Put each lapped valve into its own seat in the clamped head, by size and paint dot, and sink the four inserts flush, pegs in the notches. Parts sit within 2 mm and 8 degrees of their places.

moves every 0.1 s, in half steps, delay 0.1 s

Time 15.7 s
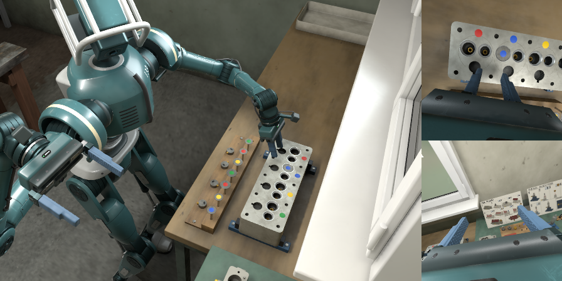C546 R456641349584528454452502412110e381694360 L565752482528594483449500414042e523721559

L423502587500516500500
L431514577500516500500
L447536557500514500500
L468546536500510500500
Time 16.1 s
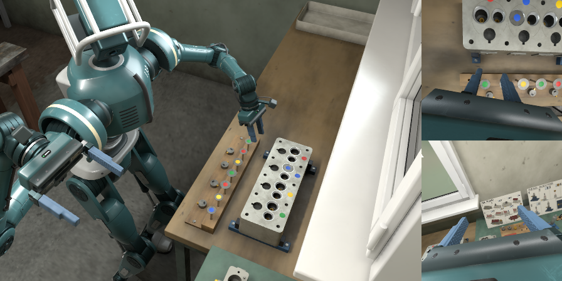C546 R456641349585528454452502412110e381694360 L550753500527594479440500420042e512716582

L486540516500506500500
L496524504
L500510500500502500500
hold
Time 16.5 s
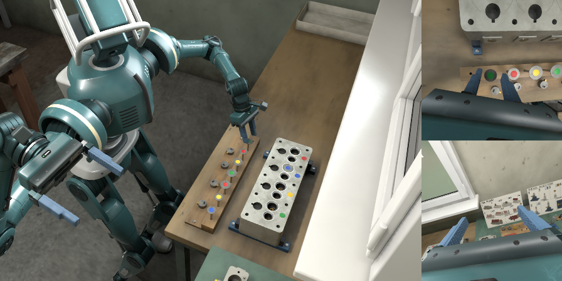C546 R456641349584528454452502412110e381694360 L546761504527594477436500423042e507714588

hold
hold
L500510500500500500497
L502518500
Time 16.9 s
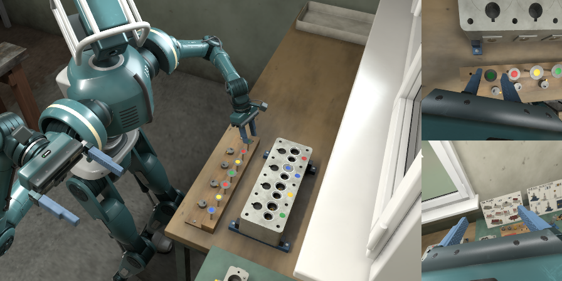C546 R456641349584528454452502412110e381694360 L546762504527594477435500424039e507715588

L502522500
L502518500
L500512500
hold
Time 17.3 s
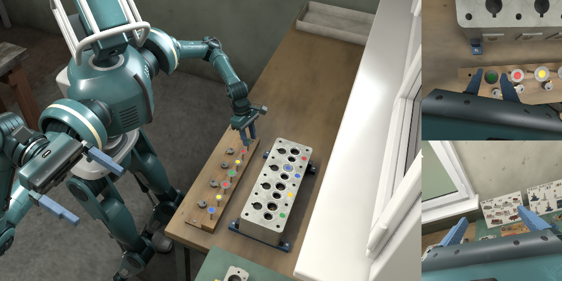C546 R456641349584528454452502412110e381694360 L546765504527594477435500424039e507716588

hold
L500498500500498500493
hold
hold
L500500500498500500493
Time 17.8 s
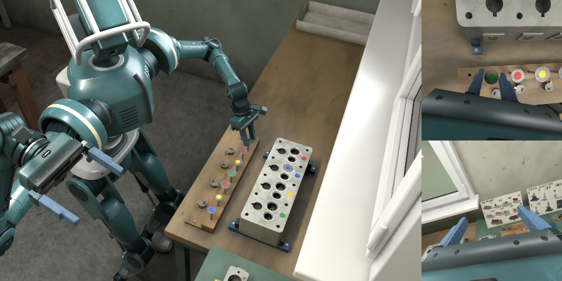C546 R456641349584528454452502412110e381694360 L546765504527594477436500423032e507716588

hold
hold
hold
L500500500502500500493
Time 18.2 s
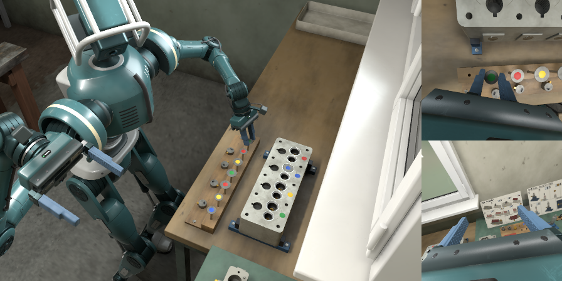C546 R456641349584528454452502412110e381694360 L546765504527593477436499423030e506716588

L500500500502500500504
L500500500500500500500
hold
hold
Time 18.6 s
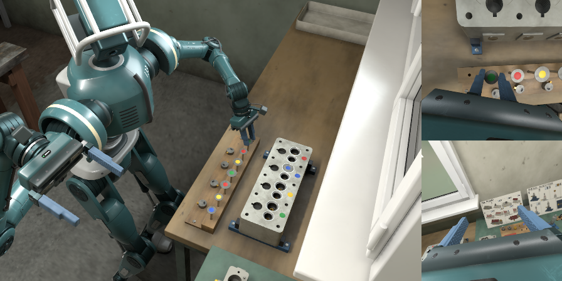C546 R456641349584528454452502412110e381694360 L546765504527594477436499423030e507716588

hold
L500490500
L500476500
L500462498
L500450500
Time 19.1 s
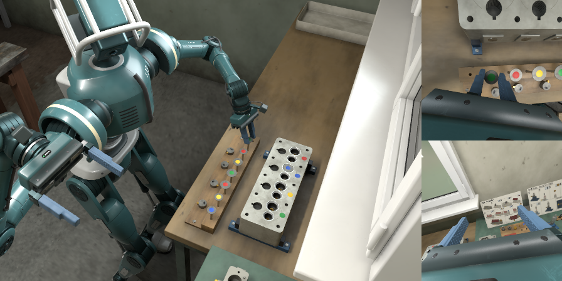C546 R456641349584528454452502412110e381694360 L546762504527594477436499423030e507715588

L500436500
L500422496
L502412478
L505412454
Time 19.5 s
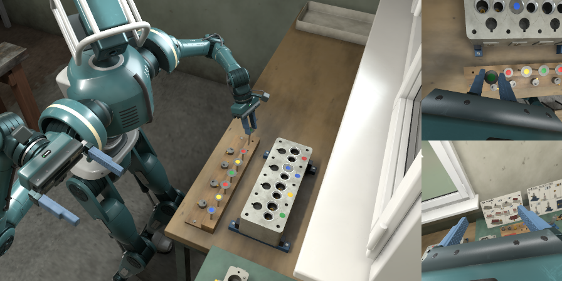C546 R456641349584528454452502412110e381694360 L546748504527594477436499423030e509712588

L509434424
L511462400
L511486388
L511496386
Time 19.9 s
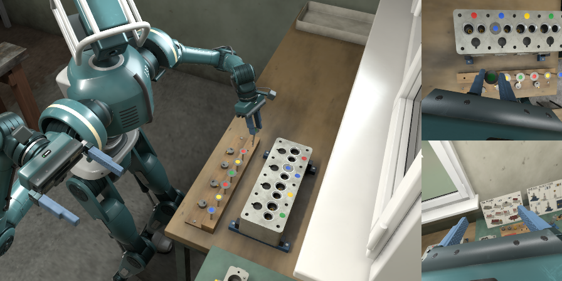C546 R456641349584528454452502412110e381694360 L548736484526594477436499424030e524716564

L509500384
L509498384
L511500384
L511500384
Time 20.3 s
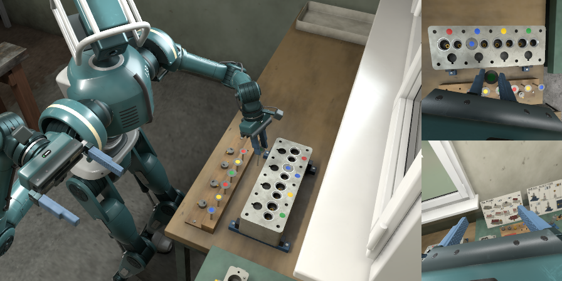C546 R456641349584528454452502412110e381694360 L550735459526594478436500424030e529717540

L511500384
L511500384
L511500384
L511502386
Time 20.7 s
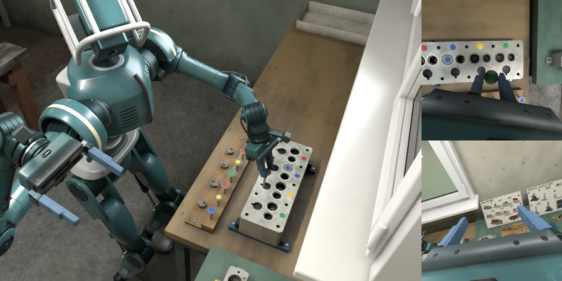C546 R456641349584528454452502412110e381694360 L552735435526594478436500424030e529712517

L511506398
L509514416
L507520448
L506524476
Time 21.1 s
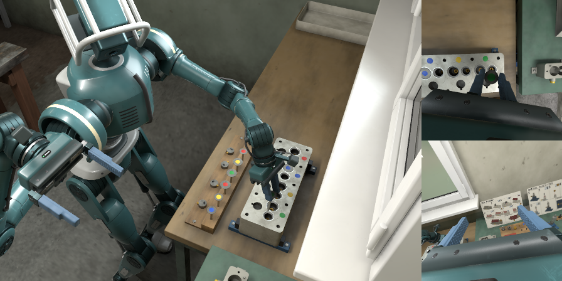C546 R456641349584528454452502412110e381694360 L553737418527594478436500424030e525707503

L504518494
hold
hold
hold
L500510502
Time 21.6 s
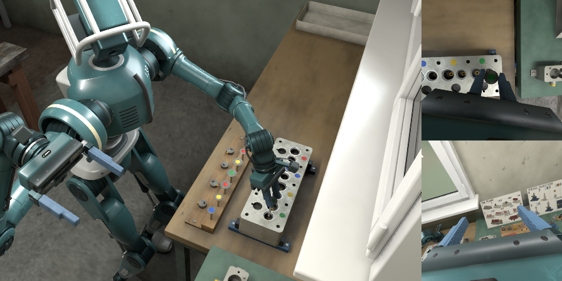C546 R456641349584528454452502412110e381694360 L554740417527594477435500424030e524708501

L500518502
L500526502
L500528502
L500526502
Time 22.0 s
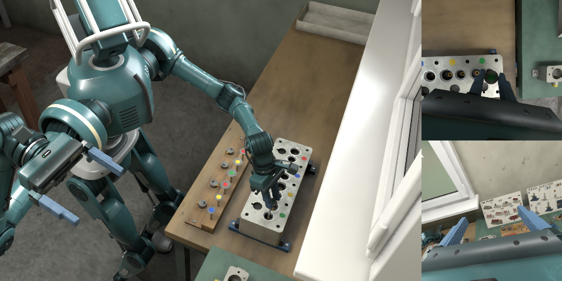C546 R456641349584528454452502412110e381694360 L554743417527594477435500424030e524710502

L500522500
L500530498
L500542500
L500548500
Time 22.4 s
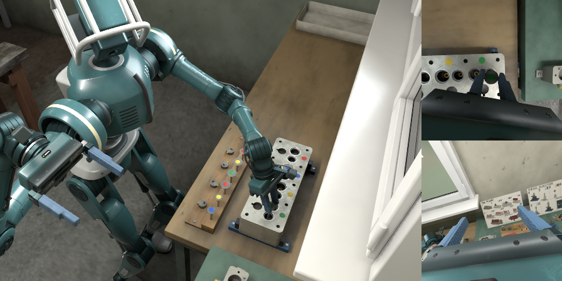C546 R456641349584528454452502412110e381694360 L554749417527594477436500424030e523712502

L500546500
L500536500
L500522500
L500512500
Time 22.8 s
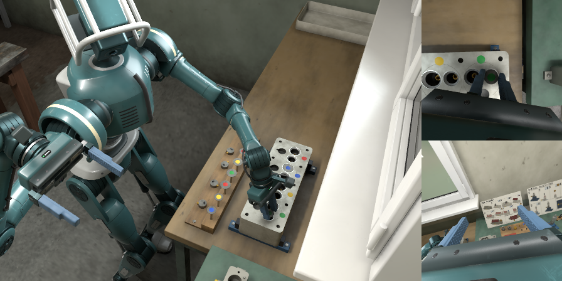C546 R456641349584528454452502412110e381694360 L554758417527594477435500424030e522716503

hold
hold
hold
L500500500500500500510
hold
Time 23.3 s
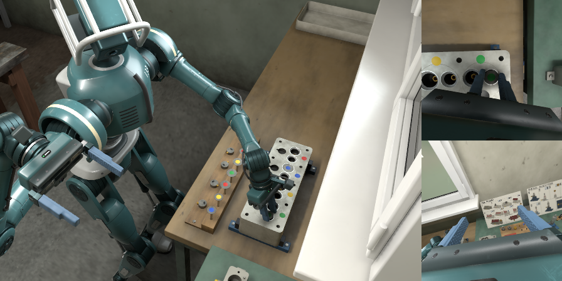C546 R456641349584528454452502412110e381694360 L554759417527594477435500424030e521717503

hold
hold
L500498500
L500488502
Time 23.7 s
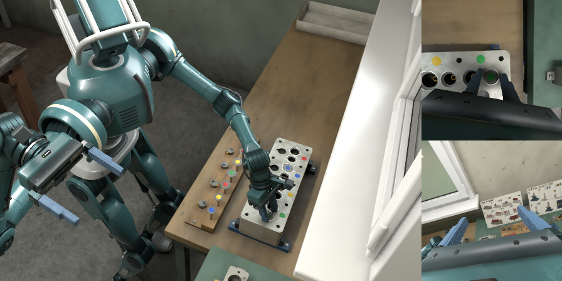C546 R456641349584528454452502412110e381694360 L554759417527594477435500424040e521717503

L498476506e502498502
L496466528500496502503
L489464556502492502500
L485476588502490502500
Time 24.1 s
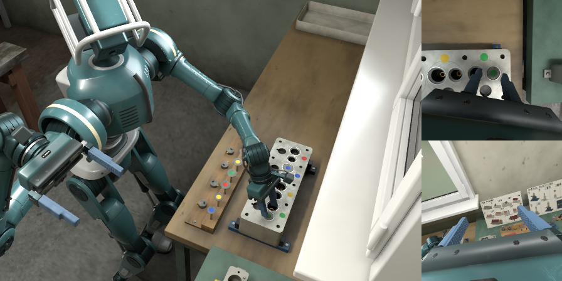C546 R456641349584528454452502412110e381694360 L553754421527594478437500422043e522716505

L479492606502492502500
L479502618502492502500
L479502618502490502500
L477502618502490502500
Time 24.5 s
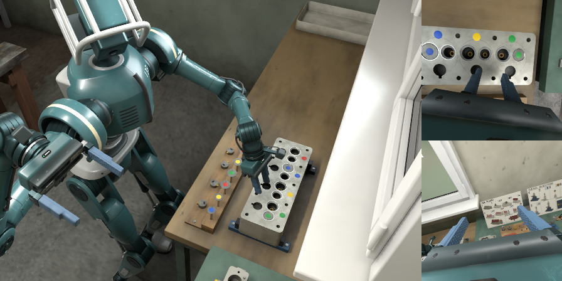C546 R456641349584528454452502412110e381694360 L548752446528594481443500418043e526722529

L477502618502490502500
L477502620502490502500
L479502618502490502500
L477502618502492502500e471500608
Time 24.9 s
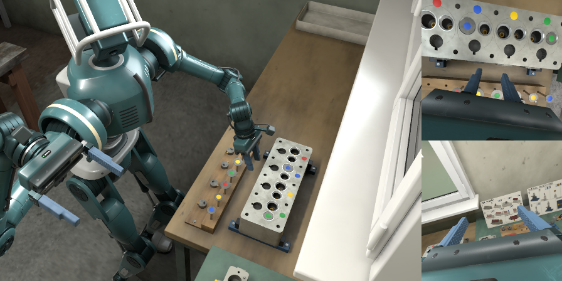C546 R456641349585528454452502412110e381694360 L544752467528594483448500415043e525724546

L479506614502492502500e465494608
L481524592502492502500e465492592
L487542566502492502500
L494544534
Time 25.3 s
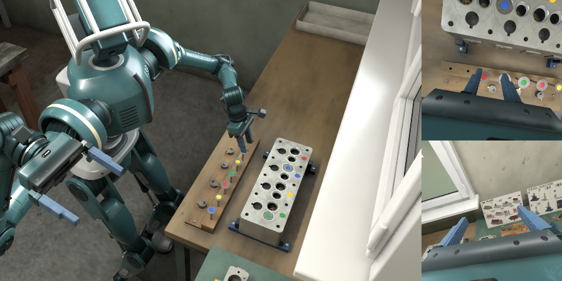C546 R456641349584528454452502412110e381694360 L540757490528595485454500411043e517722571

L498532514
L500518502500498500500
hold
hold
